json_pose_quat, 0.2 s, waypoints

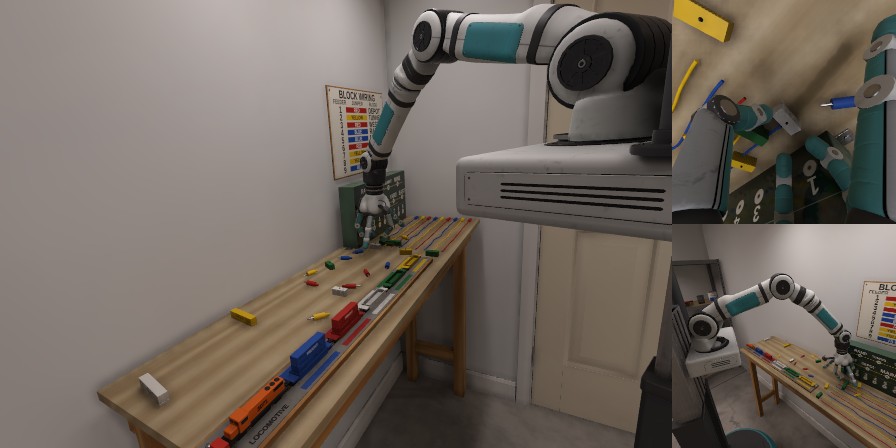R 707 -138 44, 9 -3 -100, 98 21 8, 47, tips 0 -32 146, 107 -35 134, 19 25 146, -19 26 147, -112 -36 130. Base. Camera -109 619 370, 78 -57 -24, -60 -79 -9
{"arm": {"position": [0.707, -0.138, 0.044], "rotation": [0.047, 0.630, 0.775, 0.015], "gripper": 0.047, "thumb": [0.000, -0.032, 0.146], "index": [0.107, -0.035, 0.134], "middle": [0.019, 0.025, 0.146], "ring": [-0.019, 0.026, 0.147], "little": [-0.112, -0.036, 0.130]}, "base": [0.000, 0.000, 0.000]}

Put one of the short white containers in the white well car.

{"arm": {"position": [0.708, -0.138, 0.044], "rotation": [0.048, 0.631, 0.774, 0.015], "thumb": [0.000, -0.031, 0.146], "index": [0.110, -0.036, 0.132], "middle": [0.018, 0.026, 0.146]}, "base": [0.000, -0.001, 0.000]}
